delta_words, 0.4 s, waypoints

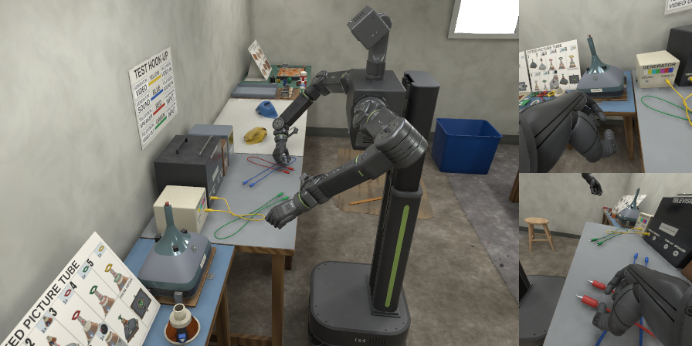R 123 886 1701, 39 88 -26, -54 0 -84, 8, tips 15 25 90, 15 54 91, 5 37 63, -8 33 56, -18 33 50. L 48 748 1040, -17 88 43, 93 0 37, 8, tips 15 -25 91, 15 -54 92, 5 -36 62, -9 -34 55, -18 -32 50. Base. Camera 911, -1 48 88, 100 1 0

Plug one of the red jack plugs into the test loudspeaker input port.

R right 16 down 22 near 11t500500500i500500500m500500500r500500500l500500500 L right 0t500500500i500500500m500500500r500500500l500500500 B500500500
